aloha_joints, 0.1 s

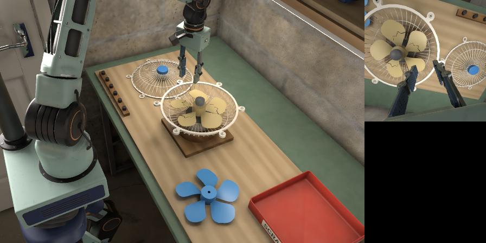R joints -50 32 -38 96 23 60 155, 502 190 213, 0 1 -100, -49 87 1, 46. Torso joints 393. Base. Camera 7 -619 913, 36 61 -70, 88 -47 5
[-0.866, 0.555, -0.665, 1.670, 0.397, 1.049, 2.706, 0.33, 0.393, 0.000, 0.000, 0.000]

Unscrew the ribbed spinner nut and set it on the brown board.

[-0.830, 0.531, -0.726, 1.735, 0.407, 1.032, 2.782, 0.33, 0.393, 0.000, 0.000, 0.000]
